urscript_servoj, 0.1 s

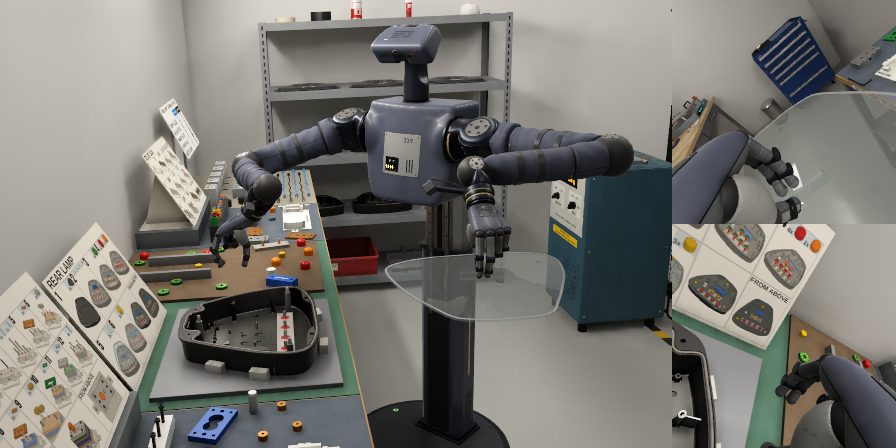R joints 69 38 -78 103 40 -110 114, 553 -223 141, 0 0 -100, 53 -85 0, 48, tips 15 15 124, 24 78 125, 6 78 125, -10 41 66, -21 39 59. L joints 55 91 -58 135 40 -88 92, 429 446 234, 13 14 -98, -68 -71 -19, 7, tips 16 -36 124, 24 -58 125, 7 -57 126, -10 -43 56, -22 -42 51. Torso joints 783. Base. Camera 1560 1123 734, -69 -66 -29, -68 73 -4
servoj([1.2051, 0.6576, -1.3615, 1.7988, 0.7005, -1.9225, 1.9946]) # right
rq_move(128) # right
set_thumb([0.015, 0.015, 0.124]) # right
set_index([0.024, 0.078, 0.125]) # right
set_middle([0.006, 0.078, 0.125]) # right
set_ring([-0.010, 0.041, 0.066]) # right
set_little([-0.021, 0.039, 0.059]) # right
servoj([0.9515, 1.5923, -1.0162, 2.3505, 0.6996, -1.5315, 1.6059]) # left
rq_move(237) # left
set_thumb([0.016, -0.036, 0.124]) # left
set_index([0.024, -0.058, 0.125]) # left
set_middle([0.007, -0.057, 0.126]) # left
set_ring([-0.010, -0.043, 0.056]) # left
set_little([-0.022, -0.042, 0.051]) # left
set_torso([0.783])
set_base([0.000, 0.000, 0.0000])

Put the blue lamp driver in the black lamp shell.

servoj([1.2046, 0.7405, -1.3631, 1.8279, 0.6876, -1.8290, 1.8894]) # right
rq_move(157) # right
set_thumb([0.015, 0.024, 0.123]) # right
set_index([0.024, 0.073, 0.124]) # right
set_middle([0.006, 0.074, 0.124]) # right
set_ring([-0.010, 0.041, 0.064]) # right
set_little([-0.022, 0.040, 0.057]) # right
servoj([0.9537, 1.5924, -1.0127, 2.3568, 0.7005, -1.5390, 1.6071]) # left
rq_move(255) # left
set_thumb([0.018, -0.055, 0.117]) # left
set_index([0.022, -0.049, 0.122]) # left
set_middle([0.006, -0.047, 0.121]) # left
set_ring([-0.010, -0.043, 0.055]) # left
set_little([-0.021, -0.041, 0.052]) # left
set_base([0.000, 0.000, -0.0003])
